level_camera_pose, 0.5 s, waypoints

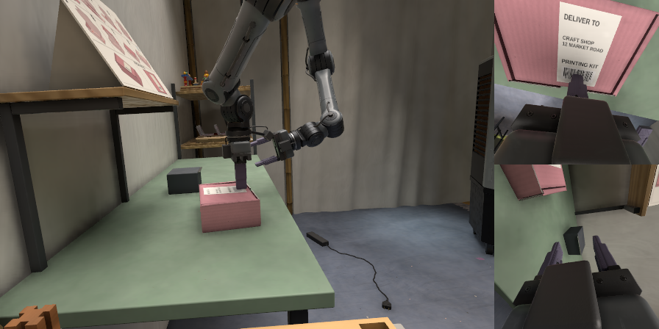R 22 134 981, -95 26 -16, -25 -97 -4, 60. L -27 191 791, 0 100 0, -17 0 99, 0. Base. Camera 268, -1 17 99, 100 6 0
R506534495405526484475403496060 L493548448500600500483500599000 B500500500

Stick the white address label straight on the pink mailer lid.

L496533440500600500484500599040
